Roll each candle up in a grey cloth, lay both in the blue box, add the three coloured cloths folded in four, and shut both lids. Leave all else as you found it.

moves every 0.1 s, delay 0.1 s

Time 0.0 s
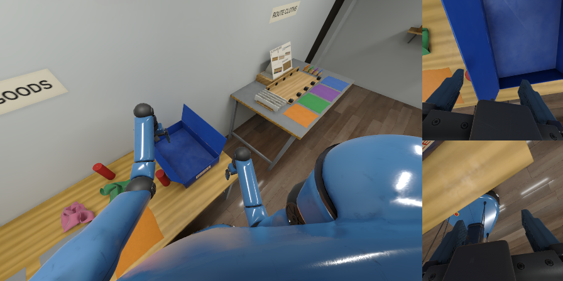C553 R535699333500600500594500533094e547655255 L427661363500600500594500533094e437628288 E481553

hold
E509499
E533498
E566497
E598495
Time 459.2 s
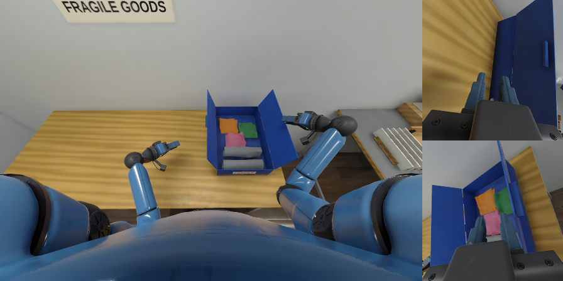C558 R593636364458562566583556500026e577645273 L453668347561546564562421498026e448653237 E500558

R512501499501501508500 L516494506500497483500
R512501499501501508500 L517494506500498483500
R512501498501501508500 L517494506500499483500
R511500498501501508500 L517494506501499482500
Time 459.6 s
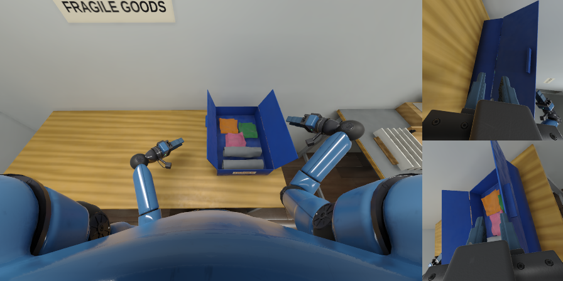C558 R598637363451556567575566500026e580645272 L460666350568531567540408502026e448653236 E500558

R511500499501501508500 L516494506501498482500
R511501499501501509500 L516494506501498483500
R512501498501501509500 L516493506501498483500
R512501498501501508500 L516493505501499483500
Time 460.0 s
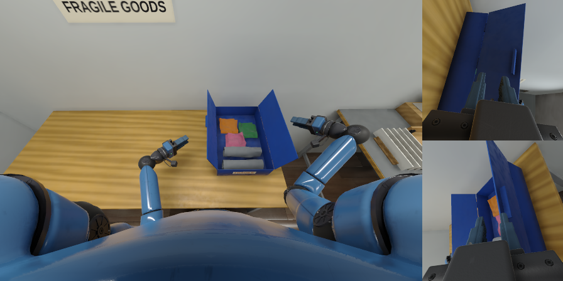C558 R603637363445548569566575500026e583644272 L467663353572511568514401501026e448653236 E500558

R512501499501501508500 L516494505500499483500
R511501499501501508500 L515494506500498482500
R512500499501501508500 L515494506501498482500
R511500499501501508500 L514494505501499483500
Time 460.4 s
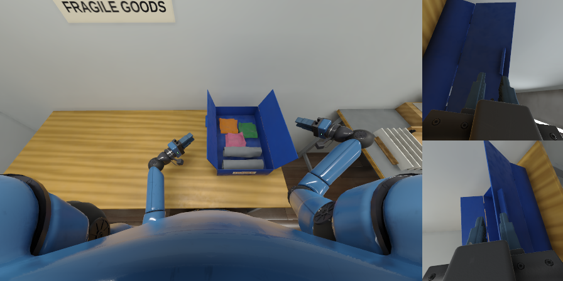C558 R608638362441540570556583500026e586643272 L474660356571491570487401501026e447653237 E500558

R509500499500501507500 L511495504500499487500
R506501499500500504500 L508497503500499491500
R503500499500500502500
L501499500500500499500
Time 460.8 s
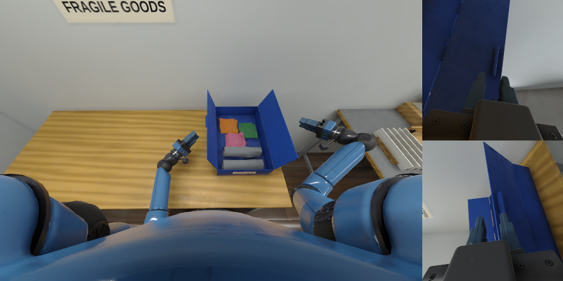C558 R612638362438533571547588500026e589641272 L479658358566477571467406500026e446653238 E500558

hold
hold
R499503500500500504500
R499506500500500508500 L501499501
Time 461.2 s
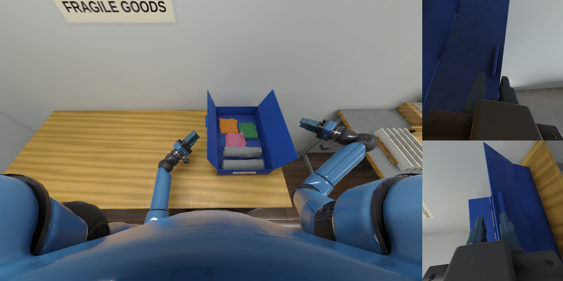C558 R612638362438532571546589500026e589641272 L480658358566476571466406500026e446653238 E500558

R498509500500500512500 L502498502
R498511500500500515500 L502498502
R497512500500500516500 L502498502
R497511500500500516500 L503497502
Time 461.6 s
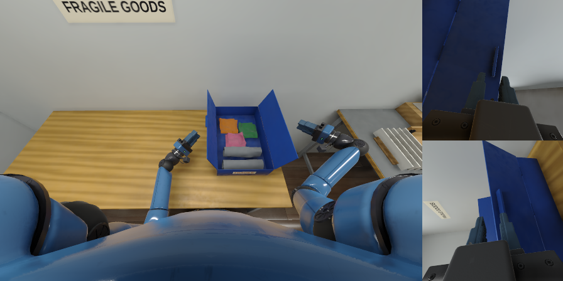C558 R612642362432519571528596500026e589642271 L480658358566476571466406500026e446653239 E500558

R498511500500500516500 L503497502
R498512500500500517500 L502498502
R498512500500499517500 L502498502500500499500
R498511500500499516500 L503498502
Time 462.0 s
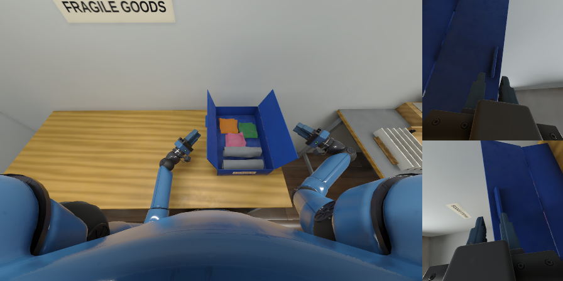C558 R611648362429502571503600500026e589642271 L482657359566476571466406500026e446653239 E500558

R498511501500500516500 L503498502
R498511501500500516500 L502497502
R498511501500500515500 L502497503
R498510501500500514500 L504497504
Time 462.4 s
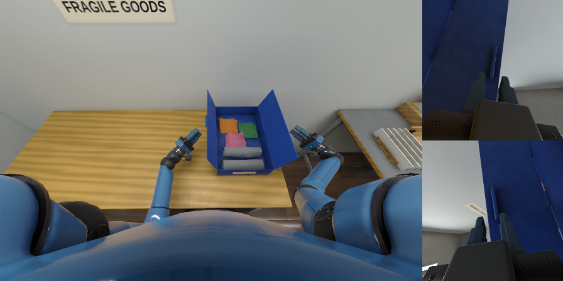C558 R610652362431484570478598500026e590641273 L483656360566476571466406500026e446653240 E500558

R494505505500500510500 L507497506
R491500510500500505500 L509496509
R488497512 L511496512
R487495513 L512496514
